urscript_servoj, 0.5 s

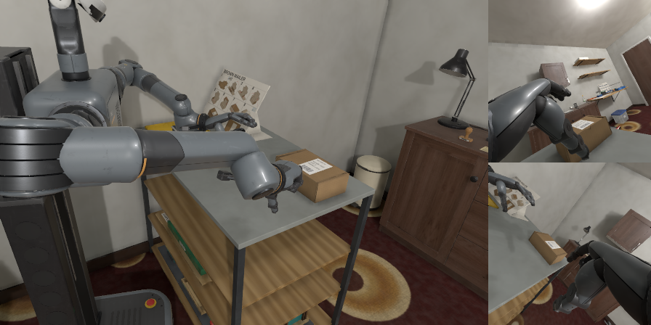R joints 34 111 -38 126 143 -17 -44, 533 -260 1016, 31 29 -90, 66 62 43, 53, tips 17 -1 124, 28 94 125, 6 44 75, -13 40 67. L joints 16 88 -32 144 153 37 -58, 515 129 1005, 66 -50 -57, -64 3 -77, 96, tips 16 13 122, 29 -104 124, 6 -107 125, -18 -107 121. Torso joints 620. Base. Camera 262 -894 1447, 23 86 -46, 97 -23 5
servoj([0.5866, 1.9326, -0.6664, 2.1974, 2.5018, -0.2997, -0.7595]) # right
rq_move(113) # right
set_thumb([0.017, -0.001, 0.124]) # right
set_index([0.028, 0.094, 0.125]) # right
set_middle([0.006, 0.044, 0.075]) # right
set_ring([-0.013, 0.040, 0.067]) # right
servoj([0.2776, 1.5289, -0.5530, 2.5114, 2.6783, 0.6410, -1.0145]) # left
rq_move(0) # left
set_thumb([0.016, 0.013, 0.122]) # left
set_index([0.029, -0.104, 0.124]) # left
set_middle([0.006, -0.107, 0.125]) # left
set_ring([-0.018, -0.107, 0.121]) # left
set_torso([0.620])
set_base([0.000, 0.000, 0.0000])

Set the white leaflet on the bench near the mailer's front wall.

servoj([0.5865, 1.9319, -0.6664, 2.1972, 2.4998, -0.2998, -0.7577]) # right
rq_move(112) # right
servoj([0.3316, 1.4892, -0.5253, 2.3854, 2.5538, 0.5233, -0.9877]) # left
set_thumb([0.017, 0.013, 0.122]) # left
set_index([0.029, -0.107, 0.124]) # left
set_base([0.000, 0.000, -0.0001])
